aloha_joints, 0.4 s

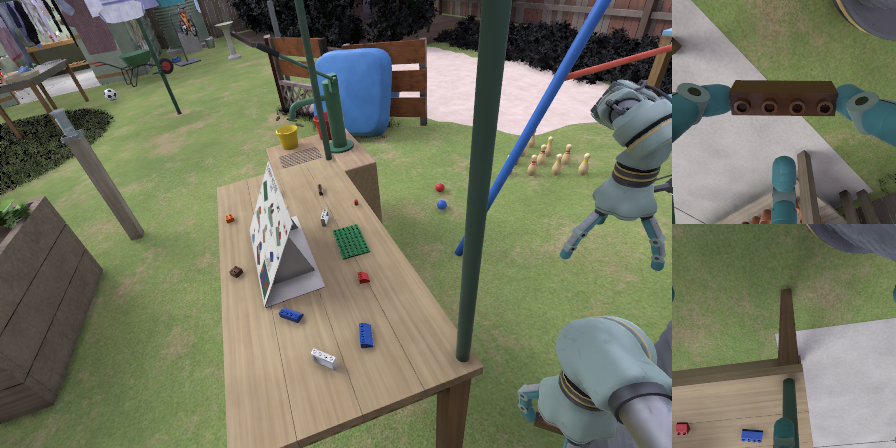R joints 109 40 -77 126 -107 125 136, 349 -157 268, 0 0 -100, 0 100 0, 142, tips 0 -82 147, 71 41 147, -71 41 147. L joints 111 43 -107 118 -107 96 -109, 430 190 152, 0 -1 -100, -88 -47 0, 65, tips 0 43 147, 37 -22 147, -30 -17 146. Torso joints 252. Base. Camera 571 503 802, 39 -70 -60, -92 -37 -16
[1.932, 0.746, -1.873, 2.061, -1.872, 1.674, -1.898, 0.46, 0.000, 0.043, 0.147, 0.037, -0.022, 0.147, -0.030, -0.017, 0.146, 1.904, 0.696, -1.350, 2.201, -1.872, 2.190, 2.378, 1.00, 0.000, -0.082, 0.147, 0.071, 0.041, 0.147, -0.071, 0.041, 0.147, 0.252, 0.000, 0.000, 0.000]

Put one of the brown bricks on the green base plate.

[1.932, 0.744, -1.873, 2.059, -1.872, 1.675, -1.899, 0.35, 0.000, 0.037, 0.146, 0.033, -0.015, 0.145, -0.030, -0.017, 0.146, 1.904, 0.698, -1.350, 2.200, -1.872, 2.189, 2.376, 1.00, 0.000, -0.082, 0.147, 0.071, 0.041, 0.147, -0.071, 0.041, 0.147, 0.252, 0.001, -0.132, 0.164]
